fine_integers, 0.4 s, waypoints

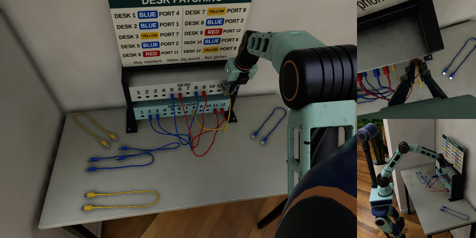R 663 37 217, 30 5 -95, 15 -99 0, 13. Base. Camera -1 252 820, 64 -1 -77, 1 -100 2
66281,3716,21738,-30738,-2353,-4759,1276,0,0,0

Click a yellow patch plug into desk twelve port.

66151,3748,21701,-30683,-2338,-5076,2396,57,6,1
